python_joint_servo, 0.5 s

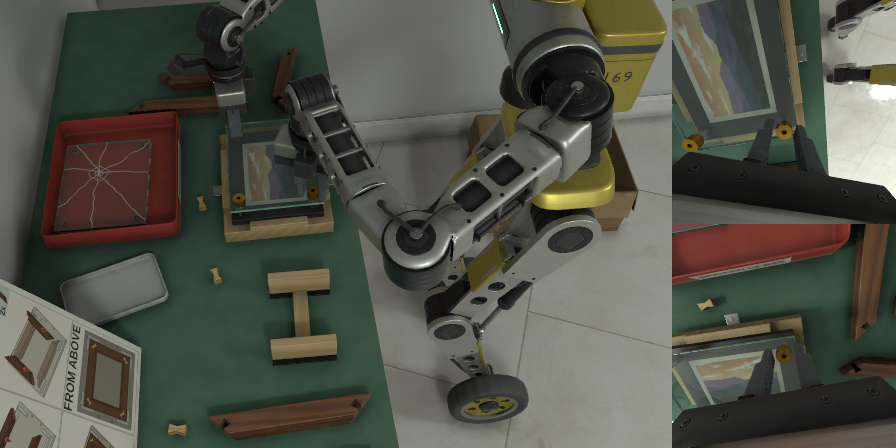R joints 92 7 -101 57 -82 82 -139, 550 -36 934, 0 0 -100, 14 -99 0, 28. L joints 75 38 -77 109 -100 97 139, 414 132 934, 1 0 -100, -94 33 -1, 28. Torso joints 417. Base. Camera 424 892 1834, -4 -61 -80, -100 6 0
right.servo_j([1.614, 0.124, -1.770, 0.997, -1.427, 1.427, -2.422])
right.gripper.move(0.028)
left.servo_j([1.307, 0.667, -1.343, 1.895, -1.754, 1.691, 2.423])
left.gripper.move(0.028)
torso.move(0.417)
base.move(0.000, 0.000, 0.000)

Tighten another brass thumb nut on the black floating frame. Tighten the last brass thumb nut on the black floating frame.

right.servo_j([1.607, 0.126, -1.757, 0.996, -1.439, 1.434, -2.708])
right.gripper.move(0.000)
left.servo_j([1.292, 0.664, -1.325, 1.895, -1.763, 1.705, 2.706])
left.gripper.move(0.000)
base.move(0.000, 0.000, 0.001)
